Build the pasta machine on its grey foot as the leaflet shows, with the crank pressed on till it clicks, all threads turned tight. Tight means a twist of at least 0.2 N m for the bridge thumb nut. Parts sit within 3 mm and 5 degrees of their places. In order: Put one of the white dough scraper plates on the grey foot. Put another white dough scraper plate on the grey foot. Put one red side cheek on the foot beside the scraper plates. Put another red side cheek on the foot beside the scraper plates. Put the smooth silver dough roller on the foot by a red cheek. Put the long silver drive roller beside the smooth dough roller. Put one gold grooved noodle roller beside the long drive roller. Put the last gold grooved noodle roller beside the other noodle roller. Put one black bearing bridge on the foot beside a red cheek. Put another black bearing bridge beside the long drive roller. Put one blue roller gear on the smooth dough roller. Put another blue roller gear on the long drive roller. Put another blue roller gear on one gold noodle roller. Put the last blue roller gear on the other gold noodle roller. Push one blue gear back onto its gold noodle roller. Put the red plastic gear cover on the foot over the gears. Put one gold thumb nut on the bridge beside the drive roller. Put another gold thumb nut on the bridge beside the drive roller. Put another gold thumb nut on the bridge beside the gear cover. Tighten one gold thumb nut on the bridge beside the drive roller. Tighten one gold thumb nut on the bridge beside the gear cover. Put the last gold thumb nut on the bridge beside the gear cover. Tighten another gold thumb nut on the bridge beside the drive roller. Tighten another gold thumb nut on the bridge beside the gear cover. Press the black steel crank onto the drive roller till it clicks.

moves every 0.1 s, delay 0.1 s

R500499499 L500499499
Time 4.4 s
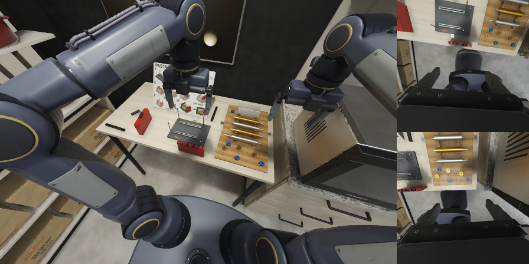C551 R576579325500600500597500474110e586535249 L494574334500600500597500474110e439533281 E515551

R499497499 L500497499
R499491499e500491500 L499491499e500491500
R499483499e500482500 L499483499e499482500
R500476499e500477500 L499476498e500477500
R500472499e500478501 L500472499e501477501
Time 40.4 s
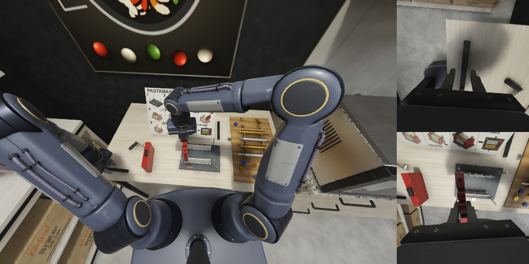C554 R485630334500600500600500503016e548540302 L385678315500600500510500599036e411549291 E497555

R492509508501508500500
R496515504501504500500
R499517501
R501511500
R501503499
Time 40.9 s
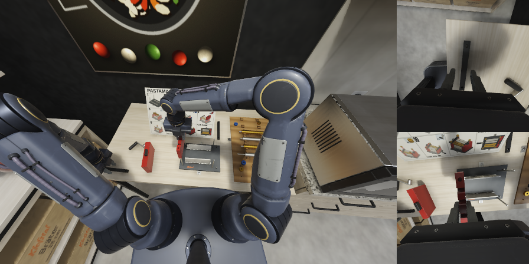C554 R481636338501600500600499492016e543542305 L385678315500600500510500599036e411549291 E497555

hold
hold
R501499499
R501501499
R501502499499500501500
R501503499
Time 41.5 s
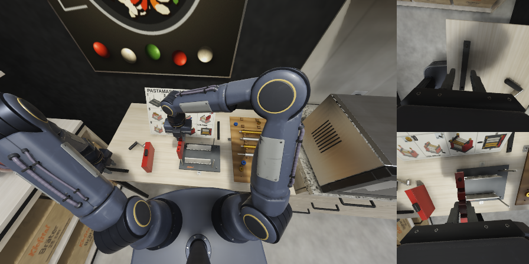C554 R481638338500600500600500492016e543543306 L385678315500600500510500599036e411549291 E497555

R501503499
R501503499
R501503498
R501503498
R501503498
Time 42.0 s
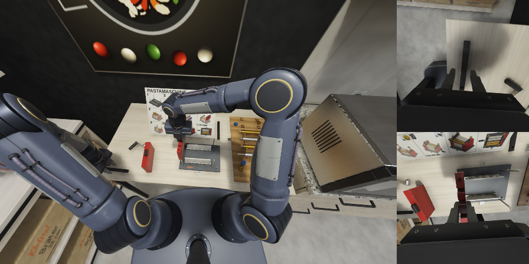C554 R481640338500600499600500492016e542543306 L385678315500600500510500599036e411549291 E497555

hold
hold
hold
R501510499
R501522499
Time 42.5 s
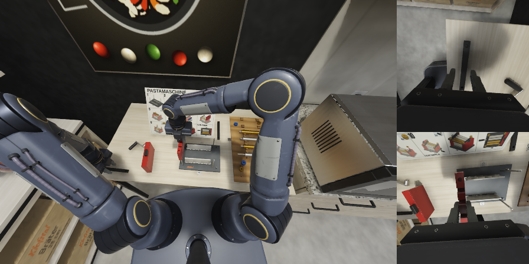C554 R481642338500600500600500492016e541544307 L385678315500600500510500599036e411549291 E497555

R501531499
R501533499
R501531498
R501528498
R501523499
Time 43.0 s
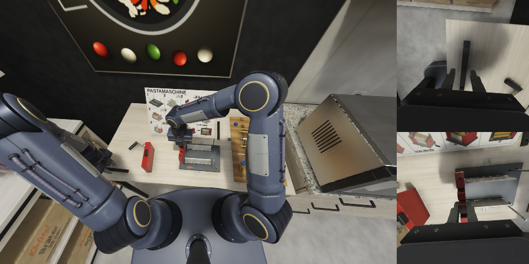C554 R481659338500600499600500492016e535550313 L385678315500600500510500599036e411549291 E497555

R501518499
R502512499
R502508498
R502504498
hold
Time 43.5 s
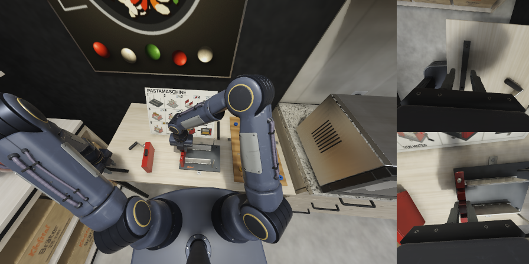C554 R482666338500600499600500492016e533553315 L385678315500600500510500599036e411549291 E497555

hold
R501500499500500500510
R501499499500500500507
hold
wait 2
R501497499
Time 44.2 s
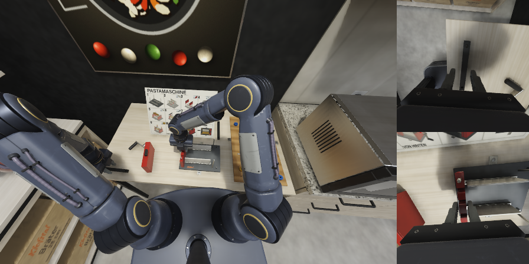C554 R481667338500600499600500492023e533553315 L385678315500600500510500599036e411549291 E497555

R501487499
R503475500500499500523e513491494
R512468505500496500500e523488494
R524471511500492500500e529490495
R535483518500488500500e532494499
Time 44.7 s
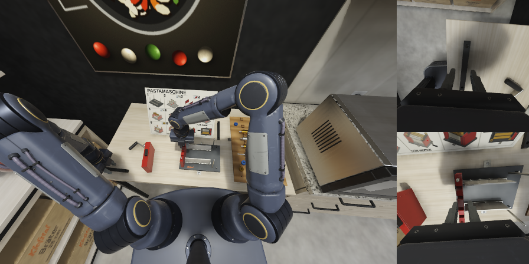C554 R486655340500600499600500498023e542548313 L385678315500600500510500599036e411549291 E497555

R543495522500485500500e533500504
R547501525500483500500
R549502525500482500500
R547501524500482500500
R547500524501483500500
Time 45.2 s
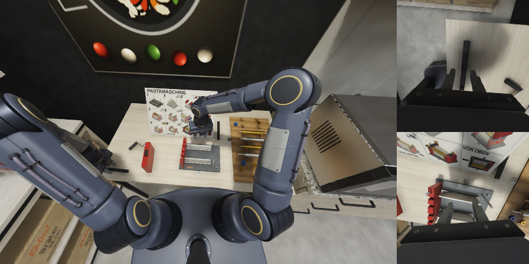C554 R510655353500600499596501529046e559549314 L385678315500600499510500599036e411549291 E497555

R547501524501483500500
R549501525501482499500
R548501525500482499500
R546501525500483500500
R547501525500483500500
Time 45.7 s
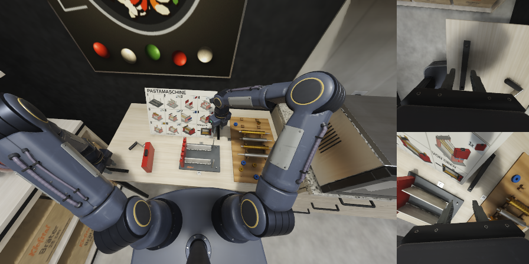C554 R535656367500600499582500558046e573553315 L385678315500600500510500599036e411549291 E497555

R547501524501483500500
R548501524501482500500
R547501524500482500500e523517504
R546501524500483500500
R548501525501483500500
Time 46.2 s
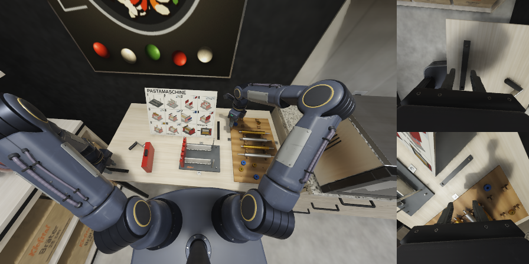C554 R560656380500600499559501581046e585561316 L384678315500600500510500599036e410549291 E497555

R546501525501483500500
R547501525501482499500
R546501524500482499500
R544501523500483500500
R537501519501486500500
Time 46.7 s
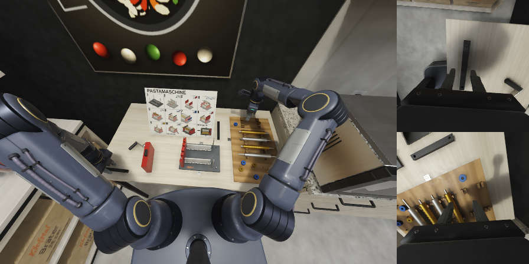C554 R582657392500600499533501594046e591569319 L384678315500600500510500599036e410549291 E497555

R528501514501490500500
R515500507
R505499502500498499500
hold
hold
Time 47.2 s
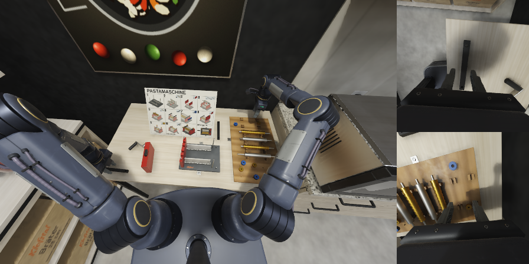C554 R592657398500600499521500598046e594577322 L384678315500600500510500599036e410549291 E497555

hold
hold
hold
R499499499
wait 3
B503503504
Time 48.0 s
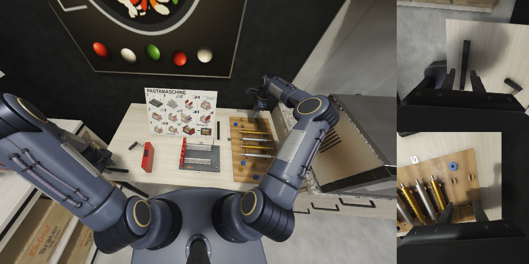C554 R592657398500600500521500598046e593577322 L384678315500600500510500599036e410549291 E497555

B512511515
B524522530
R496500501500500500500 B532531540
R496499501 B533532541
B527527534
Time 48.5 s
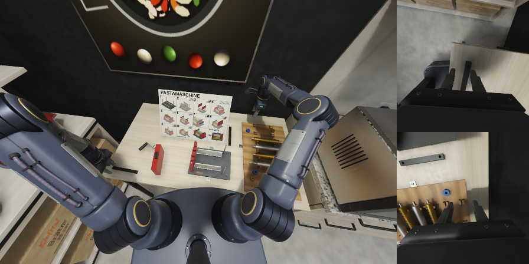C554 R591658398500600500521500598046e596577319 L384678315500600499510501599036e413549290 E497555

B515515520
hold
hold
hold
hold
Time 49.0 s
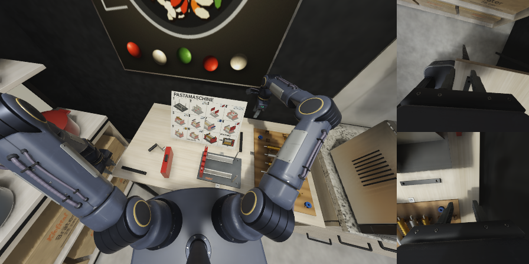C554 R592657398500600500521500598046e593576322 L384677315500600500510500599036e410549291 E497555

hold
hold
hold
R488502503500500500490
R474505507
